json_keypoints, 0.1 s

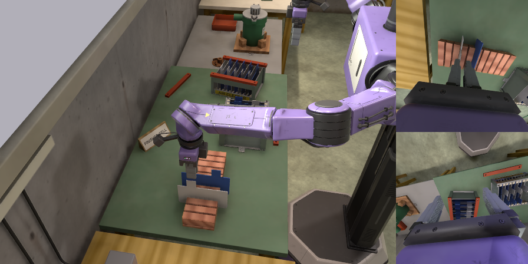R 320 -239 292, 0 0 -100, 0 100 0, 94. L 590 418 158, 0 -1 -100, 4 -100 1, 13. Base. Camera 406 1103 944, 17 -73 -66, -98 -21 -2
{"right": {"points": [319.6, -239.4, 412.0, 319.5, -296.3, 292.0, 319.5, -182.3, 292.0]}, "left": {"points": [590.1, 419.0, 277.7, 590.6, 401.9, 157.8, 589.3, 434.7, 157.6]}, "base": [0.0, 0.0, 0.000]}

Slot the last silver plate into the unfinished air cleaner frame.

{"right": {"points": [319.8, -239.9, 411.7, 319.7, -296.8, 291.7, 319.7, -182.8, 291.8]}, "left": {"points": [590.7, 424.1, 243.5, 591.7, 407.8, 123.5, 590.4, 440.5, 123.5]}}
